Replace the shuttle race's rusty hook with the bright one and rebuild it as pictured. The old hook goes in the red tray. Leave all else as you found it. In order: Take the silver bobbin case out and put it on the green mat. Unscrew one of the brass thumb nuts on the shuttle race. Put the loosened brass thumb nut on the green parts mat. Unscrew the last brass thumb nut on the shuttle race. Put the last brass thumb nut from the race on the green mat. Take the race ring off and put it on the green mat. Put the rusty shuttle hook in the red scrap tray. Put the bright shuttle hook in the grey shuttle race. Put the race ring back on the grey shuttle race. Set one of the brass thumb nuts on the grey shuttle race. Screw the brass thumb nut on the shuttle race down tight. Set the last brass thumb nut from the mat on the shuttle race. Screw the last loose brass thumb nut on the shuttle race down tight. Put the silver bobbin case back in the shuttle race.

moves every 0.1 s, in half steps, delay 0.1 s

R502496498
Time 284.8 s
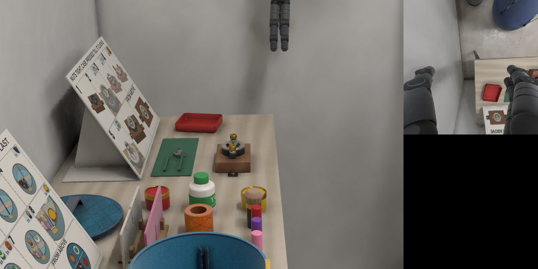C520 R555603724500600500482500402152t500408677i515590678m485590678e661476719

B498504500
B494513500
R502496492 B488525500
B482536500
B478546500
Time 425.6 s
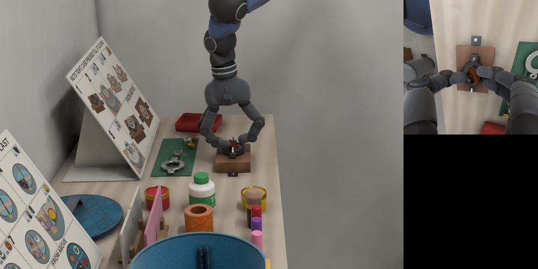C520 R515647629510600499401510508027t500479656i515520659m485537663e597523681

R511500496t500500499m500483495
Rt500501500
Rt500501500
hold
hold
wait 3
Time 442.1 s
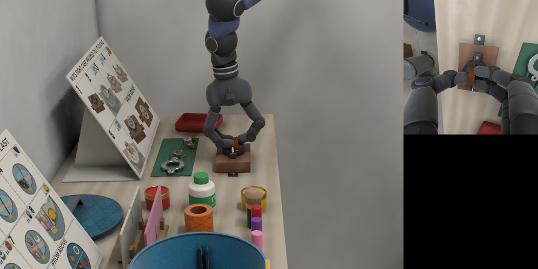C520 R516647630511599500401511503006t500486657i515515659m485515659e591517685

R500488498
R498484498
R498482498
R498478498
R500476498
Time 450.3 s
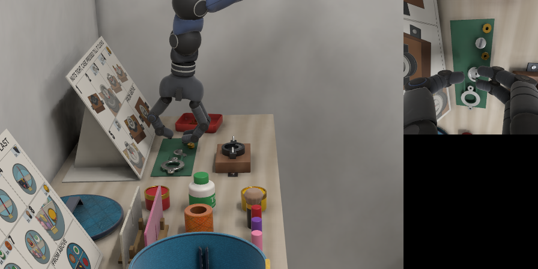C520 R479649646490599504599511488022t500477658i515522660m485521660e584532684

R500506498494498489500
hold
hold
hold
hold
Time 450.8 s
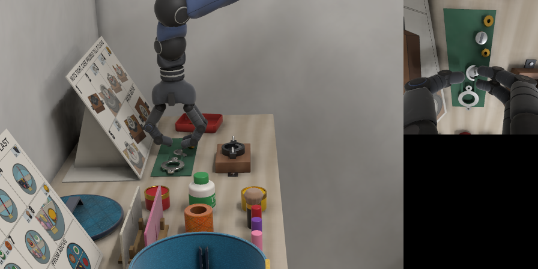C520 R479652645500600499599500489022t500477658i515522660m485521660e578533679

hold
hold
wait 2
R502498500
hold
hold
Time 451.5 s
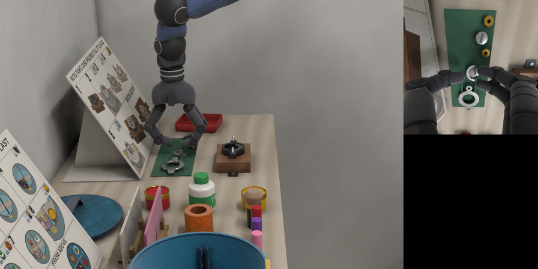C520 R479652645500600499599500489022t500477658i515522660m485521660e578533679

hold
R503504496
R503514496
R503516496
R502512498
R502508498
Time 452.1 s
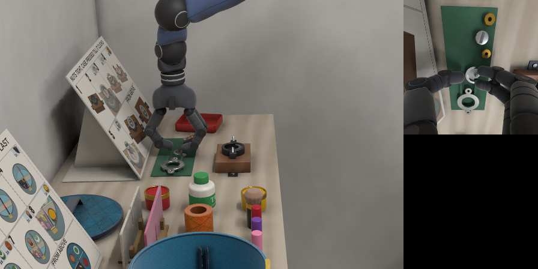C520 R479655645500600499599500489022t500477658i515522660m485521660e577535679

R502504498
hold
R501498496t500506500i500496500m500496500
Rt500507500i500495500m500495500
Ri500495500m500495500
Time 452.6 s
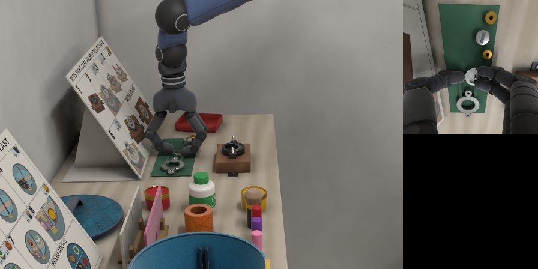C520 R479657645500600499599500489021t500478658i515521660m485521660e577536679

Rt500498500i500495500m500495500
R502498498t500500499i500498499m500499499
Rt500502498i500498498m500498498
Rm500500498
Rt500504498i500498499m500498499
hold
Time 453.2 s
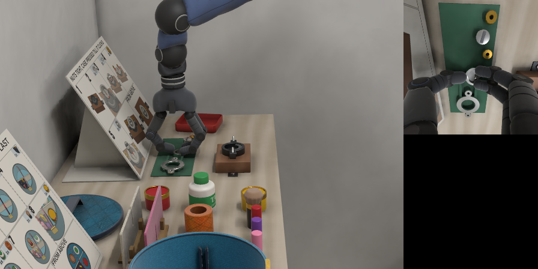C520 R479657645500600499599500489014t500480658i515517660m485517660e577536679

hold
R502494498m500497499
R502488498
R502482498
R502478498502502500500
R503468496503502505500
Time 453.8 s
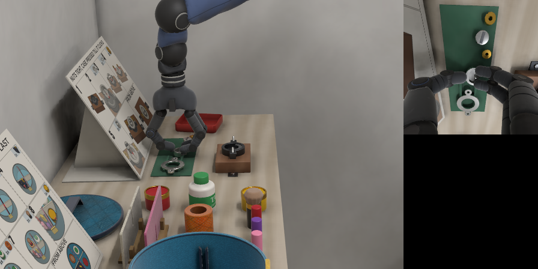C520 R479655645500600499599500489014t500481658i515518660m485517660e578535680

R508456493502502509500
R527442487504502511500
R547436479505504515500e556468536
R568442467505504515500
R588456459504504511500
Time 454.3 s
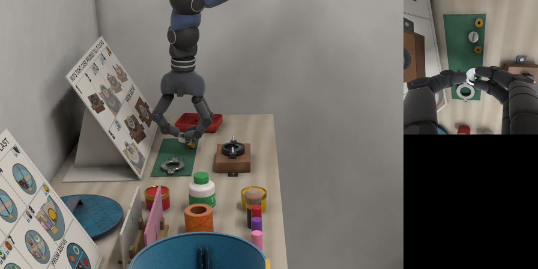C520 R484643643491600503599509487014t500481658i515518660m485517660e587529685

R597476455500502500500
R595492457494502489500e530500521
R577510463494504482500e511504508
R557520473494504482500e498510502
R534524483493502484500
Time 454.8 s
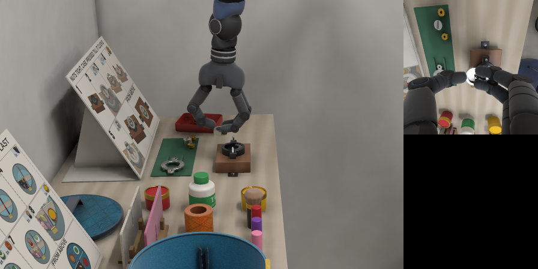C520 R507638633491600503598509484014t500481658i515518660m485517660e598526693

R516518493497502487500
R505514497
R500510498
R502504498
hold
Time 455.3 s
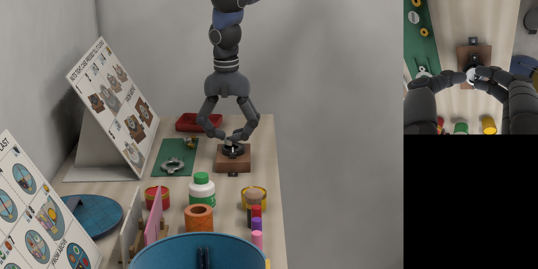C520 R512644631500600500598500482014t500481658i515518660m485517660e596528692

hold
hold
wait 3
R501496496
hold
hold
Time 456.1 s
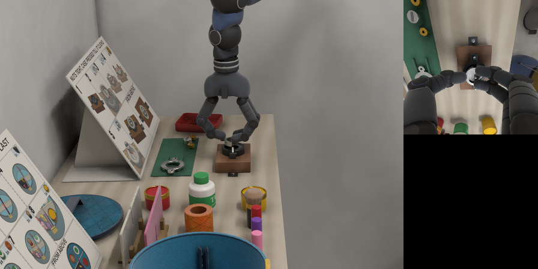C520 R512644631500600500598500482014t500481658i515518660m485517660e596529692

hold
R502502498500496500500
R502506498500492500500
R502506498
R500506498
R500506498
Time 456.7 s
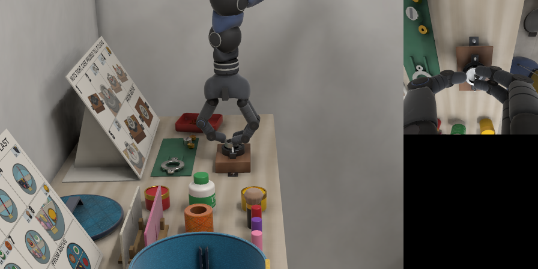C520 R512646631500600500599500486014t500481658i515518660m485517660e596529692

R501506496
R503504496
R502504498t500503499i500498499m500498499
Rt500501500i500499500m500499500
Rt500499500i500501500m500501500
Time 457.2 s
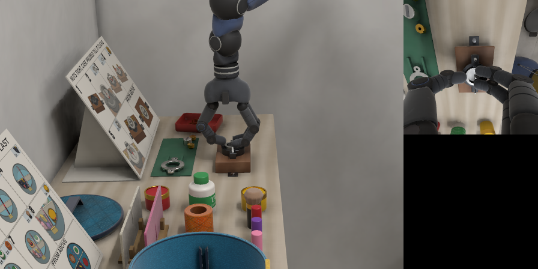C520 R512648631500600500599500486014t500481658i515518660m485517660e595530692

Rt500497500i500502500m500502500
Rt500496500i500504500m500504500
Rt500496500i500504500m500505500
hold
Rt500499500m500502500
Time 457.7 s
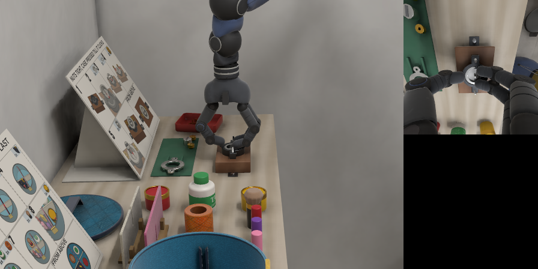C520 R512648631500600500599500486021t500477658i515521660m485521660e595530692

hold
R501494496
R501490496
R502486498
R502484498
hold
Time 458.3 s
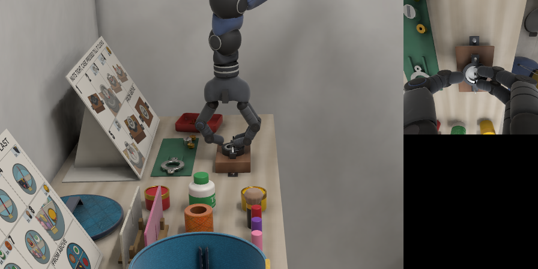C520 R512647631500600500599500486024t500476658i515522660m485522660e595530692

hold
R500496498
hold
hold
hold
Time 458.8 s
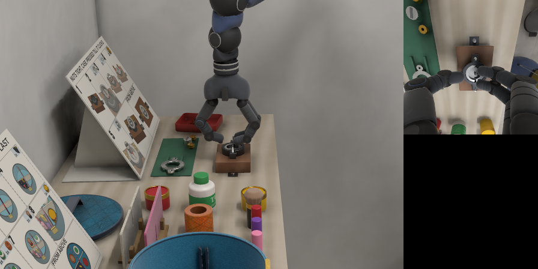C520 R512646631500600500599500486024t500476658i515522660m485522660e596529692

R502488498
R500480498t500496500i500504500m500504500
R491476496501498504500t500488502i500513500m500512500
R477478493502498509500t500486504i500515505m500514505
R455482489505498515500e488492489
R434490484506496520500e477494483
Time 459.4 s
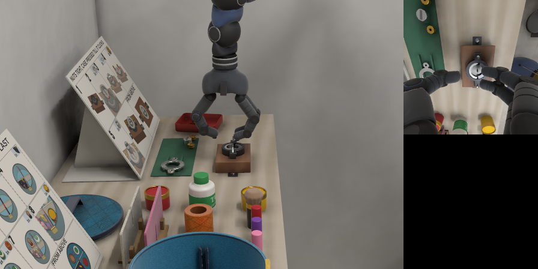C520 R509642630497600501599503487044t500466660i515532661m485532662e596528692

R419496479506496520500
R412504480505496517500m500501500
R410516481501496506500
R412526483497496493500t500500501e426518444
R431536486497496485500
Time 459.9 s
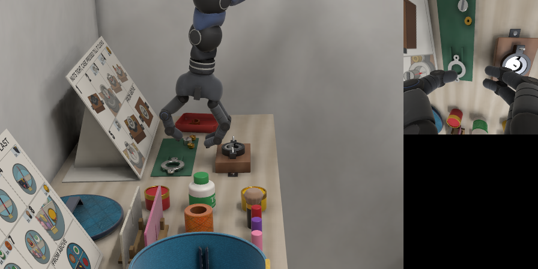C520 R488642626485599504598516490053t500461663i515538665m485537665e585528684

R455538491495496483500
R480532496495496485500
R494518499498498489500
R500506498
R502500498500500498500
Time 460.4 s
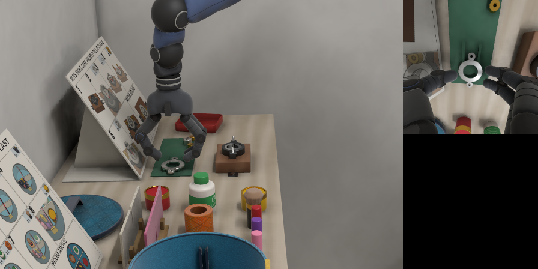C520 R477652624499600500600501493054t500461664i515538665m485538665e571533672

R502498498
hold
hold
hold
R500504498
R498514498500502500500
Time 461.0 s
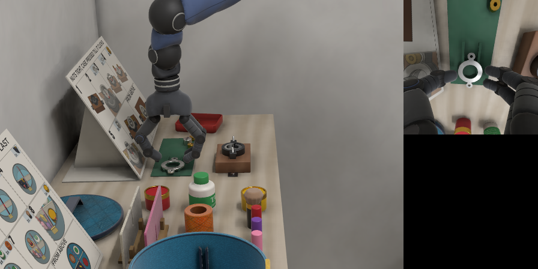C520 R477652624500600500600500493054t500461664i515538665m485538665e570533671

R499516496
R501514496
R502508498
R502504498
hold
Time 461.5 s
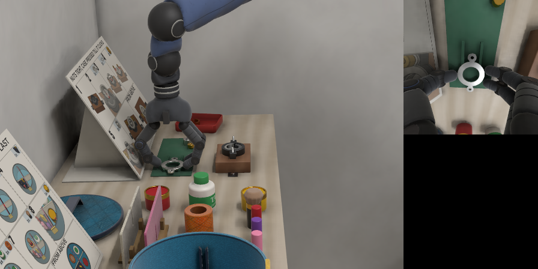C520 R476656624501600500600499493054t500461664i515538665m485538665e569535671

Ri500496495m500496495
Ri500495495m500495495
Rm500496496
Rt500501500i500501501m500501501
Rt500504499i500500501m500500501
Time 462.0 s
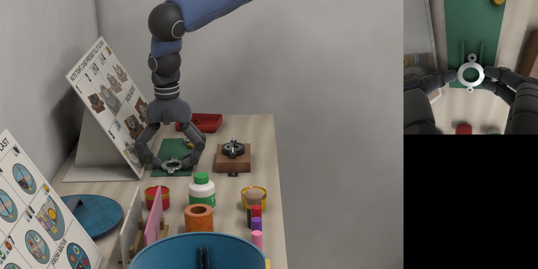C520 R476656624500600500600500493050t500461664i515533661m485533661e569536671

Rt500505499i500499501m500499501
Rt500504498i500498499m500498499
Rt500503498i500497498m500498498
hold
Rt500502498m500498498
Rt500503497i500497498m500497498
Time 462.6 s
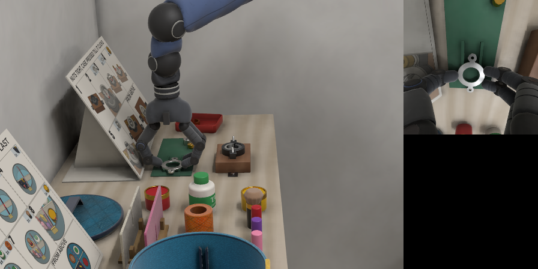C520 R476656624500600500600500493048t500463662i515534661m485534661e569536671

Rt500504497i500496498m500496499
Rt500504498
Rt500504499i500495499m500495499
R502494498t500505498i500495498
R502488498i500494498m500494498
R502482498t500506498
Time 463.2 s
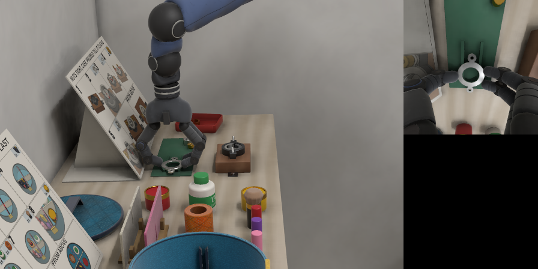C520 R476656624500600500600500493046t500464660i515533660m485533660e569535671

R502476498
R505470497501500504500
R507462497502500509500
R520448500503500513500e535474528
R536438503505500515500e551466539
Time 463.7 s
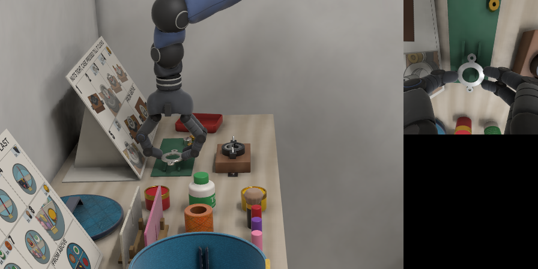C520 R477650624497600500600503493046t500464660i515533660m485533660e572532673

R558442504505500515500e563474550
R574454507503500513500e574484558
R586468510e570492554
R590480511e562498546
R590492511498498491500e551502537
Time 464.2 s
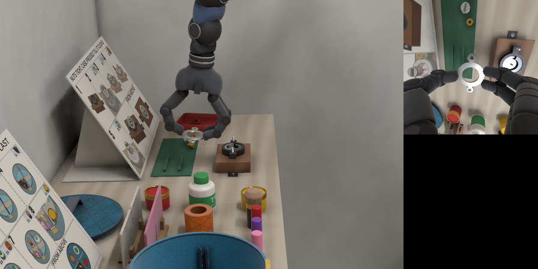C520 R493637627485599504598516493046t500464660i515533660m485533660e590525686

R586500510497498485500
R570510509495500483500
R552520507496500481500
R528522502495500483500
R511518498496500489500
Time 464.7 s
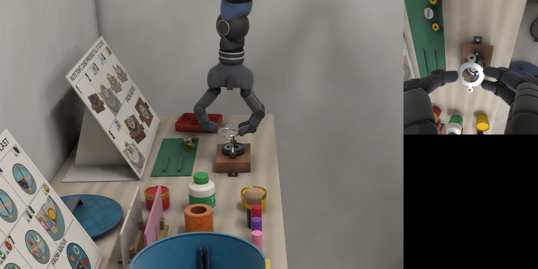C520 R513639630495600501600505493046t500464660i515533660m485533660e599526693

R502512498499500494500
R502506498
R502502498
hold
hold
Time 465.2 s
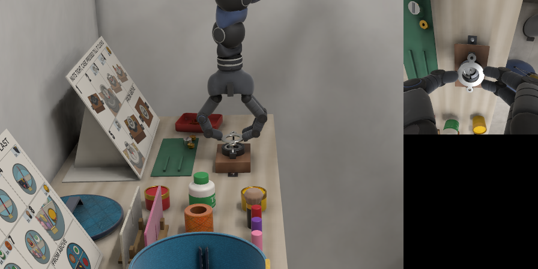C520 R514643630500600500600500493046t500464660i515533660m485533660e597528693

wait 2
R501500496
R501504496
R502504498
R502502498
R502502498
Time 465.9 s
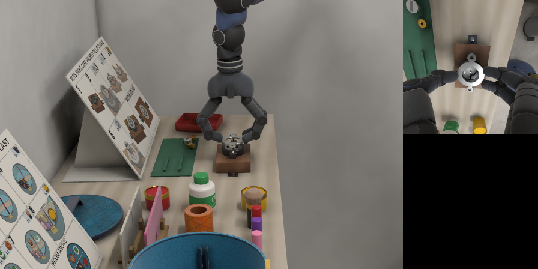C520 R514644630500600500600500493046t500464660i515533660m485533660e597529693

R500504498
R500506498
R501508496
R502508498i500494497m500494497
R502506498
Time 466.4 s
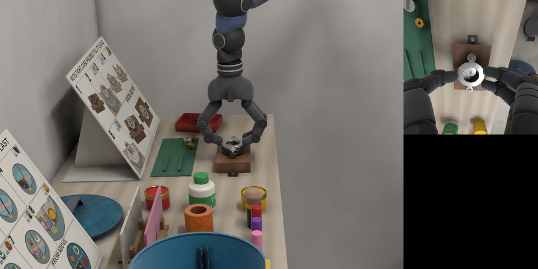C520 R514646630500600500600500493046t500464660i515533660m485533660e596530693

R502502498e500500500
hold
hold
hold
hold
Rt500503499i500497499m500497499
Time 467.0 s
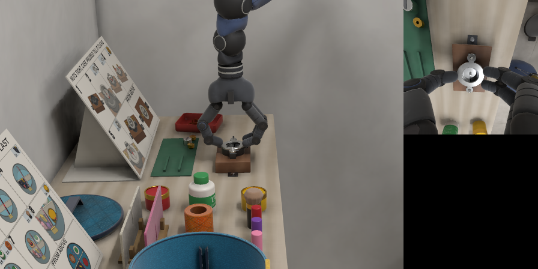C520 R514647630500600500600500493047t500463660i515533659m485533659e597530693

Rt500500501i500499500m500499500
Rt500499502i500502501m500502501
Rt500497505i500503503m500503503
Ri500503503m500503503
Rt500498503
Rt500499501
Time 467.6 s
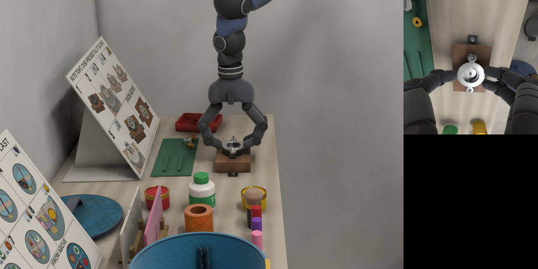C520 R514648630500600500600500493052t500460664i515535662m485535662e596530693

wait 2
R500498498t500501499i500501502m500501502
Rt500501498
Rm500501502
hold
R503488496
R503474496
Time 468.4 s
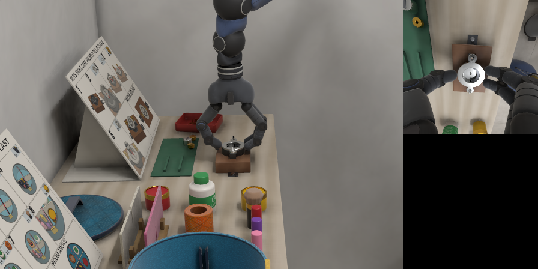C520 R514648630500600500600500493054t500460664i515537664m485537665e596530693

R498464502501500504500t500509495i500492495m500492495
R494464509502500509500t500513495i500488495m500488495
R484468525505500513500
R472476547508500522500t500505499i500494499m500493499
R458484565511500525500i500495500m500495500e538506524
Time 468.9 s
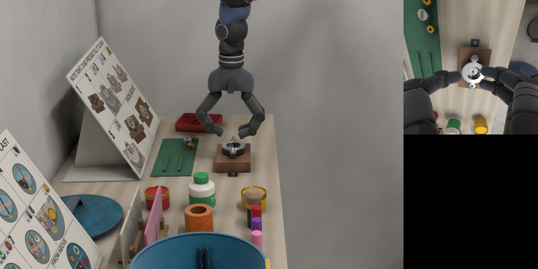C520 R512640633494600502600506493033t500472659i515527660m485527660e601527694

R451494578513500525500t500504500i500495500m500495500e536510524
R446502583510500520500i500501500m500500499e528516520
R443508586508500512500t500505498i500500499m500500498e510518510
R443516586504502501500t500498500i500499500m500499500e490518500
R444530582498502489500t500499500i500497500m500497500e464520486
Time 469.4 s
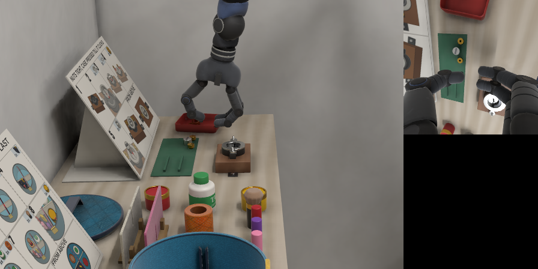C520 R498640654477597509597524495024t500477658i515524660m485523659e608529699

R451540569492500480500t500502499i500496499m500495499e444522474
R466546546489500475500t500501500i500500501m500500501e430522463
R482542527490500478500t500503500i500499500m500499500
R494528511494500482500t500500501i500500501m500500501
R500512502496500489500m500501500
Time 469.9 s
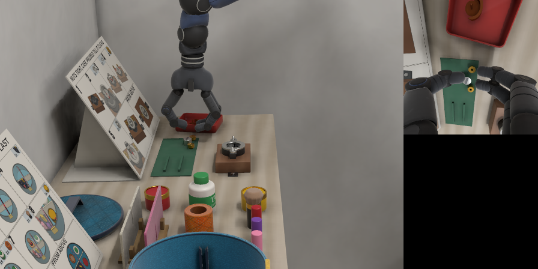C520 R487651670495600502600505493020t500477658i515521660m485520660e594534692

hold
R500498498
R500496498500500500500
hold
hold
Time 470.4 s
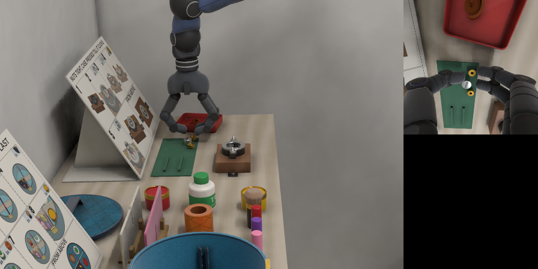C520 R487653670500600500600500493021t500478658i515521660m485521660e590535690

R500504498
R500510498
R502516498
R503518496
R503514496
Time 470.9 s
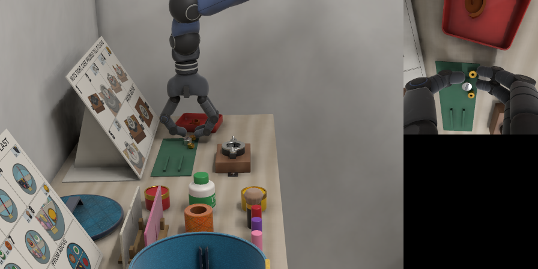C520 R487656670500600500600500493021t500478658i515521660m485521660e590536690

R502508498
hold
hold
Rt500504500i500496500m500496500
Rt500505500i500495500
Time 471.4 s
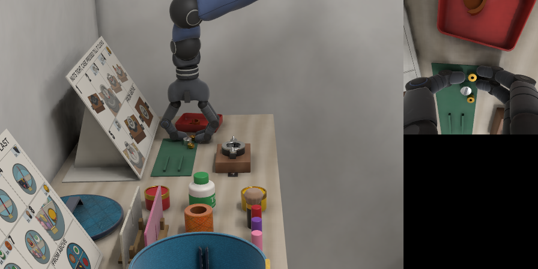C520 R487658670500600500600500493021t500478658i515521660m485521660e589538690

Ri500495500m500495500
Rt500503500i500495500m500495500
Rt500503500m500495500
Rt500503500m500497500
Rt500500499i500498499
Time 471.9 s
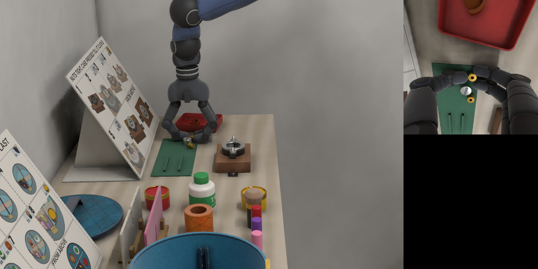C520 R487658670500600500600500493008t500483658i515514660m485514660e589538690

Rt500502498i500497498m500498499
Rt500504497i500495497m500496498
Ri500496498m500497498
Rt500505498i500496498m500496498
Ri500496499
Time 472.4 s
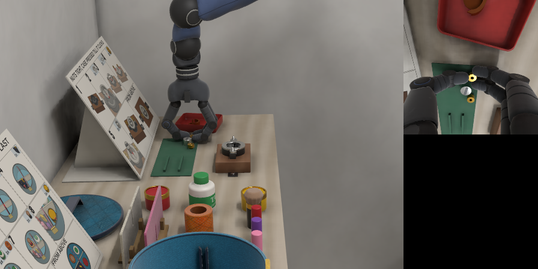C520 R487658670500600500600500493005t500485657i515512659m485512659e589538690

Rt500504499
hold
Rt500503499m500497499
Rt500502499m500498499
R500492498i500497499
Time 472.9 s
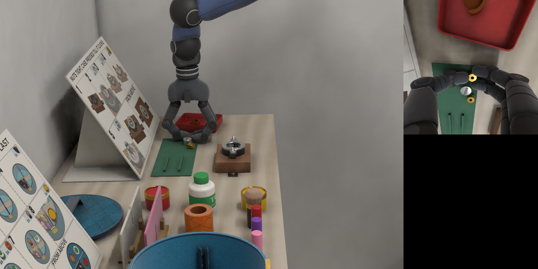C520 R487658670500600500600500493004t500485658i515512660m485512659e589538690

R500486498i500498499
R501480496t500501500m500499500
R503474496502496500500
R505466495505476507500
R508458489509452514500
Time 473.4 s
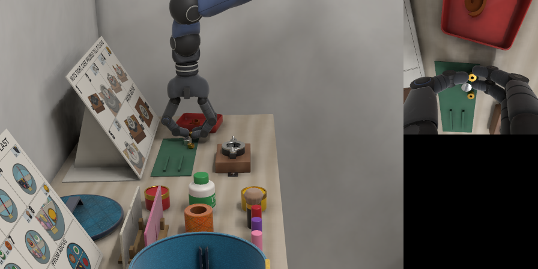C520 R487655670500600500600500495005t500484658i515512660m485512660e590536690

R518446475518430522500e554462526
R526438454525418526500e565458530
R539442433528414524500i500499499e568486537
R546454418529414518500e555504532
R549470412527416508500e532496515
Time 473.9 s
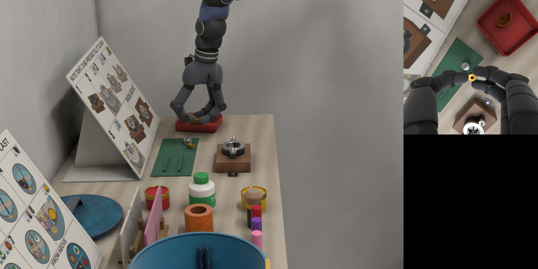C520 R492642661477597511582513556005t500484658i515512660m485513660e605527697

R548478408523416497500e509480498
R548486406521416488500
R548490406518416483500i500498499
R550498408514416474500
R547504412509416467500e453472461
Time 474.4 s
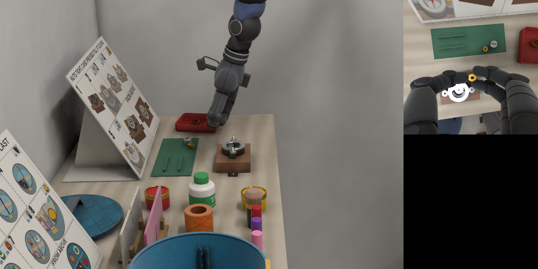C520 R505637637470595510516494599005t500484658i515512660m485513660e607522697

R536512426504414462500e446476458
R526520446502416462500e442486457
R514522470498434469500e450498465
R505518485496456479500
R503512495497478487500
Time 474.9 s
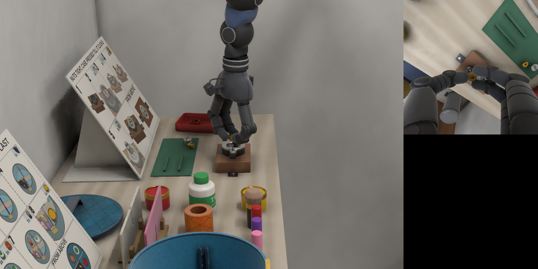C520 R514641621495600502443495582005t500484658i515512660m485513660e594516686

R502508498
hold
hold
hold
hold
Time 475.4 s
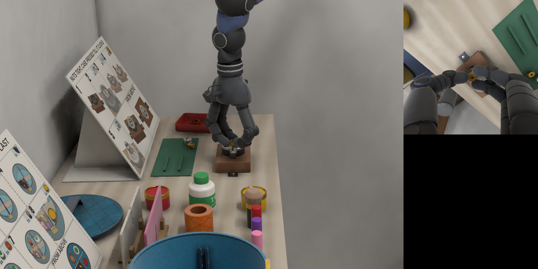C520 R514643620501600500435500576005t500484658i515512660m485513660e591517685

hold
R500500498
hold
R502502498
R502502498
R502504498
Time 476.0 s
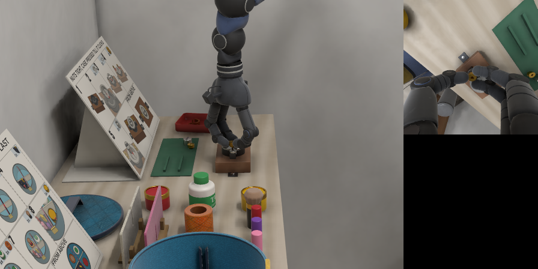C520 R514644620501600500435500576005t500484658i515512660m485513660e591518684

R500504498
R500504498
R502504498
hold
hold
